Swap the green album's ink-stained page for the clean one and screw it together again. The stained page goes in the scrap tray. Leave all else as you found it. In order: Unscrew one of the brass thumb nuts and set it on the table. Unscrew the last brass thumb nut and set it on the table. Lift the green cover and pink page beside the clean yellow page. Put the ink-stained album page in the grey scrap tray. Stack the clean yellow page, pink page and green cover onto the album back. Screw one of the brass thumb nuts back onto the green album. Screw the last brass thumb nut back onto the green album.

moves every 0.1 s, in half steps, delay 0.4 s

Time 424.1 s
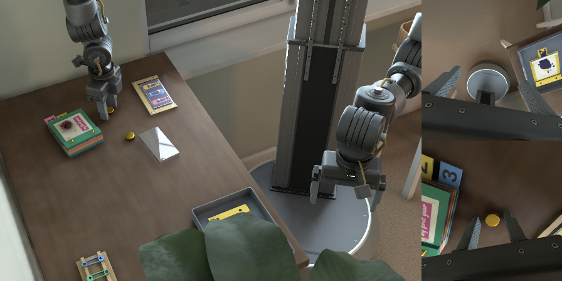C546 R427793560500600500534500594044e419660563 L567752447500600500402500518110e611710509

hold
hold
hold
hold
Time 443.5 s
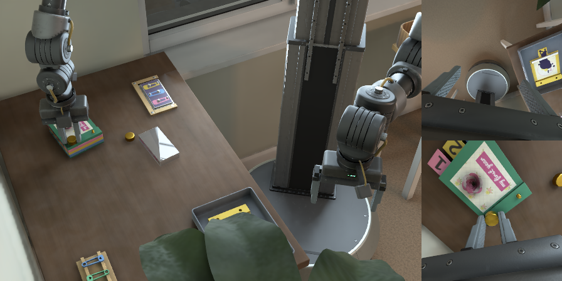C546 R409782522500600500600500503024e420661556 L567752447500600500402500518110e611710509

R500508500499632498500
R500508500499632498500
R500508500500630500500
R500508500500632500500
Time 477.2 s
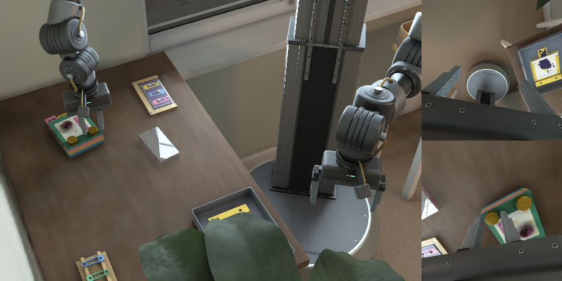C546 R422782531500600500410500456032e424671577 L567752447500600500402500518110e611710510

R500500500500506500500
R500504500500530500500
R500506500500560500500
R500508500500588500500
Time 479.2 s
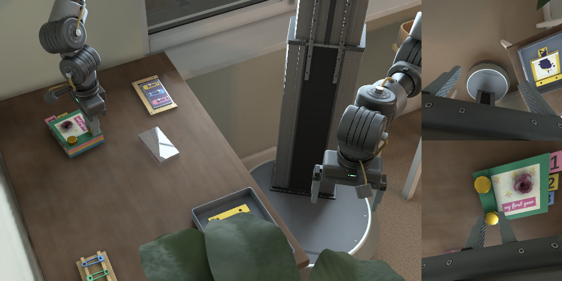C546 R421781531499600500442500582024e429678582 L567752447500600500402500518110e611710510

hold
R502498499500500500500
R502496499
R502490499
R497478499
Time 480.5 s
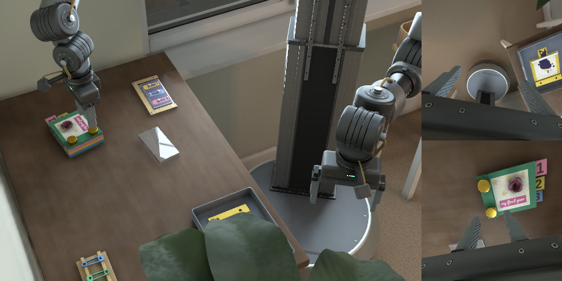C546 R419769530500600500443500582045e424669583 L567752447500600500402500518110e611710509

R491476497
hold
hold
R500500500
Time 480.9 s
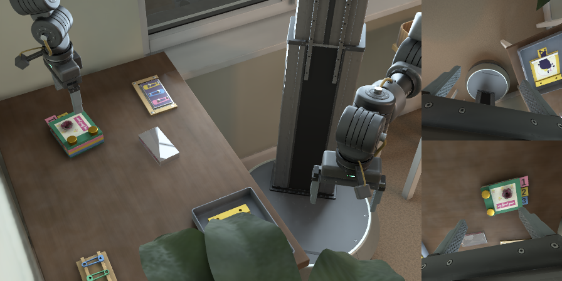C546 R411751528499600500443500582103e418656583 L567752447500600500402500518110e611710509

hold
hold
hold
hold
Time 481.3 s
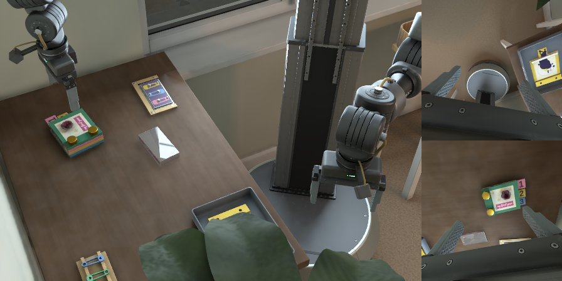C546 R410748527500600500443500582110e417654582 L567752447500600500402500518110e611710509

hold
hold
hold
hold
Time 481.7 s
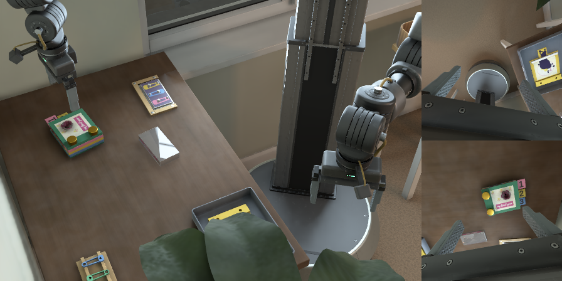C546 R410748527500600500443500582110e417654582 L567752447500600500402500518110e611710509

hold
hold
hold
hold
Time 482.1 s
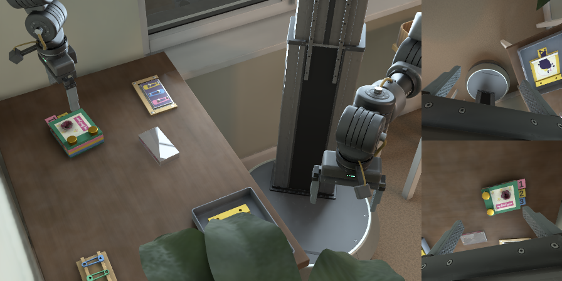C546 R410748527500600500443500582110e417654582 L567752447500600500402500518110e611710509

done
